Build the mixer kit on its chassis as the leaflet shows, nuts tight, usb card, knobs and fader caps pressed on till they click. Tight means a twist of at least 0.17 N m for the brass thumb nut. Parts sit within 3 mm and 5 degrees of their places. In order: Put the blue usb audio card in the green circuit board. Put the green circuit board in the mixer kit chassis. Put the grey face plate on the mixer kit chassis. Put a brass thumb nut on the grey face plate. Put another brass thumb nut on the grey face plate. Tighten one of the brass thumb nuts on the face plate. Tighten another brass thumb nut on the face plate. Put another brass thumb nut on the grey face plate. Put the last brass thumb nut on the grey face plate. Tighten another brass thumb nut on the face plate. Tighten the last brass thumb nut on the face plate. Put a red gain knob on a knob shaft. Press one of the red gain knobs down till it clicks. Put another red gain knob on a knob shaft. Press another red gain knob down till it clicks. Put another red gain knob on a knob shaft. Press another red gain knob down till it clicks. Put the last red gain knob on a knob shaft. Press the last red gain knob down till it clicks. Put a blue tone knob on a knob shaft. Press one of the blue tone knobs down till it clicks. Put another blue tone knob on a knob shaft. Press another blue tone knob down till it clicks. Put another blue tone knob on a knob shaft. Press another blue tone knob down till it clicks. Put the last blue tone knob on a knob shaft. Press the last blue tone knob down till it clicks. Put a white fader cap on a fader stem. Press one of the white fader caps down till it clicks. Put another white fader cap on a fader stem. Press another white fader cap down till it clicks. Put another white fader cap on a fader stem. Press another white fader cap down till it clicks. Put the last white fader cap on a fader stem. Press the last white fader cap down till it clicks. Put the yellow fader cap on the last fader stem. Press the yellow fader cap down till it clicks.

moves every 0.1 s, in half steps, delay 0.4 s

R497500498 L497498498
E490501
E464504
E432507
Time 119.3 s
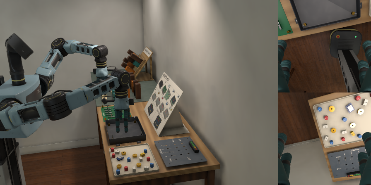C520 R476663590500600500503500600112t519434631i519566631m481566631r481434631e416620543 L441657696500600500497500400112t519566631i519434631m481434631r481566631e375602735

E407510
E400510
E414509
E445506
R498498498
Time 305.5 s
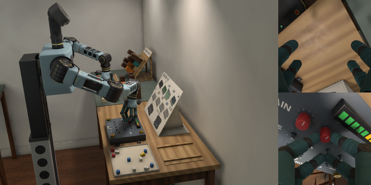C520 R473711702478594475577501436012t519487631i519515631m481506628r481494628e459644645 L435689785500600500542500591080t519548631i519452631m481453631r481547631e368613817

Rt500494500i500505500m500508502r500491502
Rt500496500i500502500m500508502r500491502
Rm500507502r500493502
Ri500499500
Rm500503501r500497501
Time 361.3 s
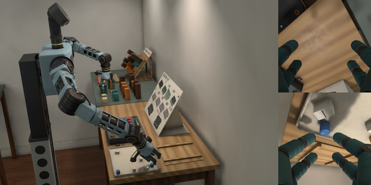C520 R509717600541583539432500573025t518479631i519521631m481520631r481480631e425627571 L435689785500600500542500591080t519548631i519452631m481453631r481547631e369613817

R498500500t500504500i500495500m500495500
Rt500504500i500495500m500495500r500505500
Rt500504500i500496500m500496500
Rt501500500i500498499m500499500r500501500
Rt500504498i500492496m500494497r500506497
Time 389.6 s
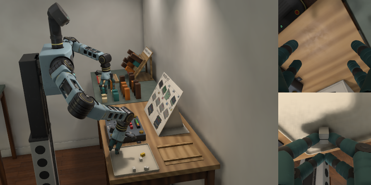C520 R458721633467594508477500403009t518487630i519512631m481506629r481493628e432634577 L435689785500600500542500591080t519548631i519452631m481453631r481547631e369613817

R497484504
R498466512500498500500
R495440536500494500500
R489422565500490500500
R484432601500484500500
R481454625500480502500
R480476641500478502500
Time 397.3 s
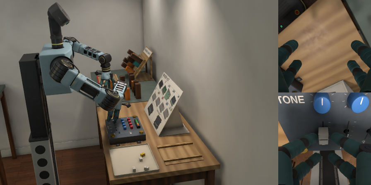C520 R448712709467594491520498402019t518482631i519518631m481514630r481486630e455652638 L435689785500600500542500591080t519548631i519452631m481453631r481547631e368613817

R498476498
R498478500502504500500t500504500i500495500m500496500r500504500
R500484502500532500500
R501492506500566500500m500496500r500505500
R500496508500600500500t500504500i500495500m500496500r500504500
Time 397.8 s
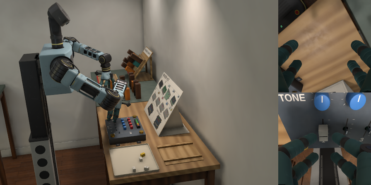C520 R448710709467594491520498402021t518481631i519519631m481518631r481482631e455652638 L435689785500600500542500591080t519548631i519452631m481453631r481547631e368613817

R502498509502618500500i500495500m500496500r500504500
R505498507502622500500t500504500i500495500m500496500r500504500e468534445
R507498507502614502500t500504500i500495500m500496500r500504500
R505500505500588502500t500504500i500495500m500496500r500504500
R504502503500560500500t500504500i500495500m500496500r500504500
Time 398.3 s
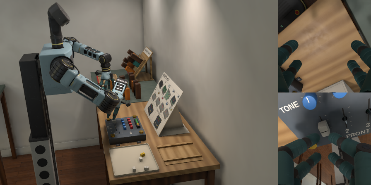C520 R448707711467594506475498403010t518486631i519513631m481513631r481487631e454653633 L435689785500600500542500591080t519548631i519452631m481453631r481547631e368613817

R502504500500530500500t500504500m500496500r500504500
R500506500t500504500m500496500r500504500
R500510498500502500500t500501499i500496498m500497499r500503499
R498512498t500503499i500493497m500495498r500506498
R496512497m500494497
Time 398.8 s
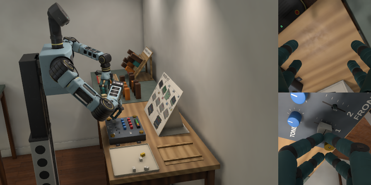C520 R449707713479594527418498443000t518492631i519506631m481508631r481492631e448659623 L435689785500600500542500591080t519548631i519452631m481453631r481547631e368613817

R496514497t500507497i500488495m500489495r500511495
Rt500511495i500482492m500484492r500516492
Ri500483491m500484492r500516491
hold
hold
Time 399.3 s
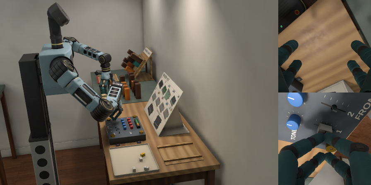C520 R450708713480594527416498446000t518493631i519506631m481506631r481494631e448660623 L435689785500600500542500591080t519548631i519452631m481453631r481547631e369613817

R500502498
R503494496502500500500
R507486485502506500500
R512480470504516501500
R524484440504534501500
R536492411504548501500i500484492r500515492
R549498387504560501500t501504497i500491495m500492495r500508495
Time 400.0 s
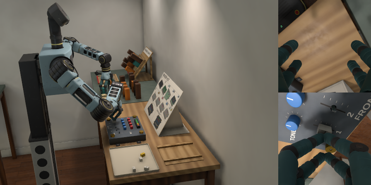C520 R450709713480594527416498446000t518494630i519504630m481506631r481495631e448660623 L435690785500600500542500591080t519548631i519452631m481453631r481547631e369613817

R555500376506566501500t501493500i500506499m500506499r500494499
R559500369506570501500t500485500i500516500m500516500r500484500
R557500367506572499500t500486501i500517501m500516501r500484501
R557500367504572499500
R557500367504572499500
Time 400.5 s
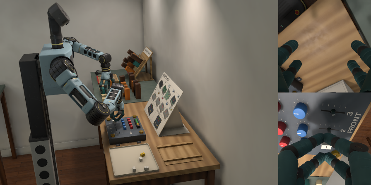C520 R457706699489593534404499471000t518493630i519505631m481506631r481494631e443658606 L435689785500600500542500591080t519548631i519452631m481453631r481547631e368613817

R557500367505572497500
R555498366505572497500
R555498366503572496500
R556500364503570495500
R554506364503570495500
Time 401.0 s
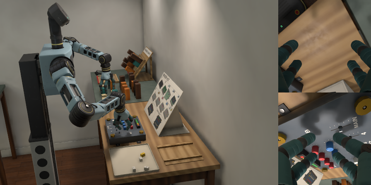C520 R471706669510591539404499528026t519478631i519521631m481521631r481479631e430645581 L435689785500600500542500591080t519548631i519452631m481453631r481547631e368613817

R553512366503570495500
R550528373501568494500
R543542386501562494500
R531544415499546496500
R520536443498530498500
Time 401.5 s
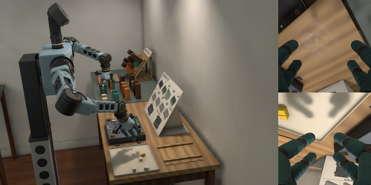C520 R485706638533590530434499575028t519478631i519522631m481522631r481478631e421625569 L435689785500600500542500591080t519548631i519452631m481453631r481547631e369613817

R508520471498516498500
hold
hold
hold
hold
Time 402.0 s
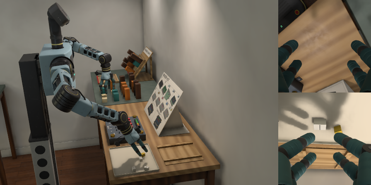C520 R495714614545588514471500596028t519478631i519522631m481522631r481478631e420622568 L435689785500600500542500591080t519548631i519452631m481453631r481547631e369613817

R500500500
R502502500
R504506503
R504512503500502500500
R504520503
